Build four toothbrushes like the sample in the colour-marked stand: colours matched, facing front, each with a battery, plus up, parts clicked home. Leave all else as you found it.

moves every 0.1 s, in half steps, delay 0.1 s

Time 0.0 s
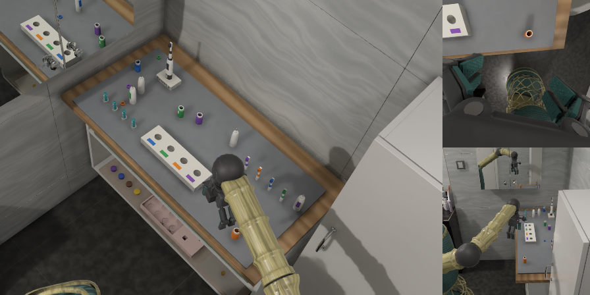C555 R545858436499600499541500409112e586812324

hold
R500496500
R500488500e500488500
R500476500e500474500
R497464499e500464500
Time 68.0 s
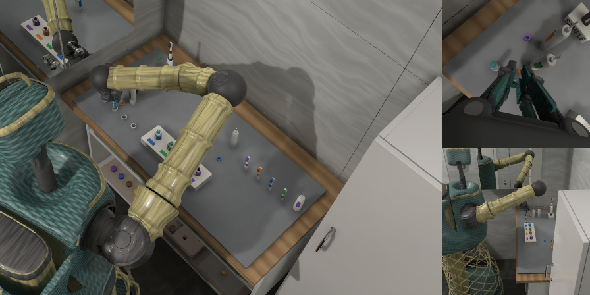C555 R451895569511590542597500475012e544792501

R563440447496524502500
R577452436496528502500
R583466430496530500500e563472439
R586476427496534500500
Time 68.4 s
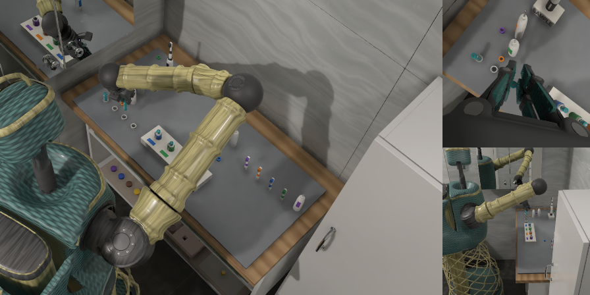C555 R465883557516591538591501458012e554782490

R590480425496536500500
R590482425496536500500
R588484426497536499500e557484431
R588486426499538498500e556488429
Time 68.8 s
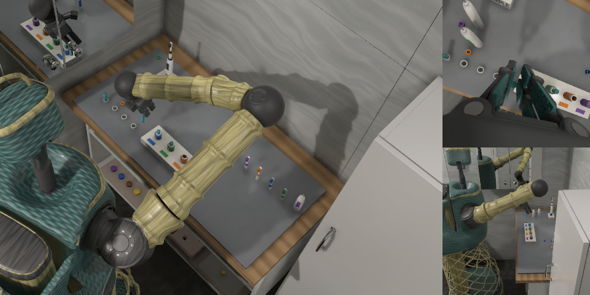C555 R487878539526592530575501434012e570777471

R590486427499538498500
R590484425498536496500
R590488425500534496500
R590492425502532495500e551500415
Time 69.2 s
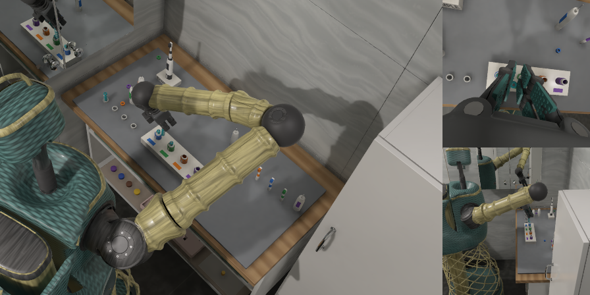C555 R504875525533591523557500418012e579774458

R583506430501528497500
R569524442501524497500
R545536461500516496500
R519538484
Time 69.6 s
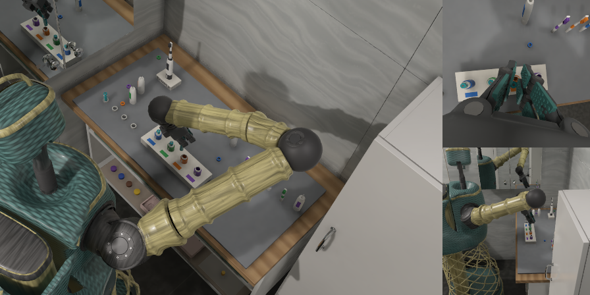C555 R521879511540590518540500408012e590777440

R504530498
hold
hold
hold
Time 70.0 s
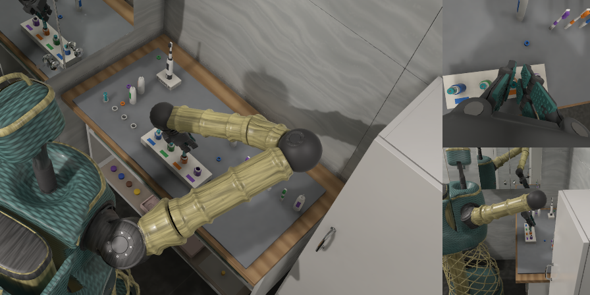C555 R522883510540590517540500408012e590779442

hold
R500504500499500498500
R500508500496500497500
R500510500
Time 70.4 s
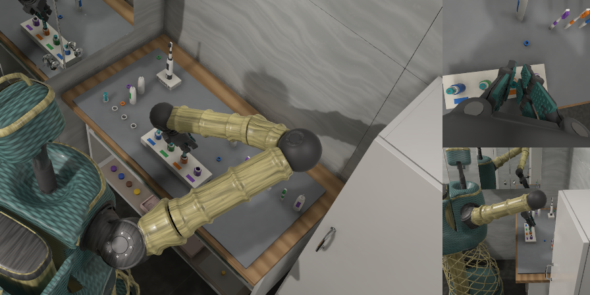C555 R522883510541590517540499408012e590779442

R500510500
R500516500e504514507
R500522500e503516510
R500528500e502518513
